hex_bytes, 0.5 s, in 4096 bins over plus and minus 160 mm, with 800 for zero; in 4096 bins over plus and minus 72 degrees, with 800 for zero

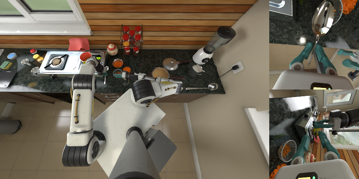R -163 722 413, -98 16 12, -18 -97 -14, 24. L -272 729 434, 18 98 4, 98 -17 -6, 6. Camera 913, 0 93 36, 100 0 0

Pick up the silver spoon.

91580C99D800800800AAC800800800800800800FFB
